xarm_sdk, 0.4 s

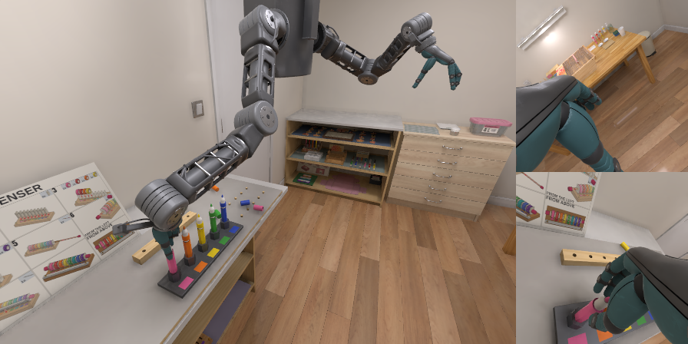R 84 -727 131, 1 -1 -100, -87 50 -1, 31, tips 14 23 125, 25 68 125, 6 72 126, -10 42 59. L 543 168 477, 0 0 -100, -100 0 0, 96, tips 15 12 123, 21 -106 124, 4 -106 125, -13 -107 122. Base. Camera 548 -961 570, -53 73 -43, 81 58 -1
right.set_servo_cartesian([83.6, -727.4, 130.5, -179.2, 0.1, -119.8])
right.set_gripper_position(278)
right.move_thumb(14.1, 23.4, 124.7)
right.move_index(25.3, 67.7, 125.1)
right.move_middle(5.8, 71.8, 125.7)
right.move_ring(-10.0, 42.2, 58.8)
left.set_servo_cartesian([542.7, 167.9, 477.1, 180.0, 0.0, -90.0])
left.set_gripper_position(850)
left.move_thumb(15.1, 12.0, 123.1)
left.move_index(21.1, -105.7, 124.2)
left.move_middle(4.0, -106.2, 125.3)
left.move_ring(-12.5, -106.9, 121.5)
base.move(0.0, 0.0, 0.0)

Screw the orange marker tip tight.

right.set_servo_cartesian([84.8, -728.3, 158.1, -179.4, -0.6, -70.3])
right.set_gripper_position(302)
right.move_thumb(15.1, 22.4, 124.7)
right.move_index(24.2, 71.0, 125.0)
right.move_middle(5.8, 70.8, 125.7)
right.move_ring(-10.0, 40.2, 64.8)
left.set_servo_cartesian([542.6, 168.0, 477.2, 180.0, 0.0, -89.9])
base.move(0.1, -0.1, 0.0)
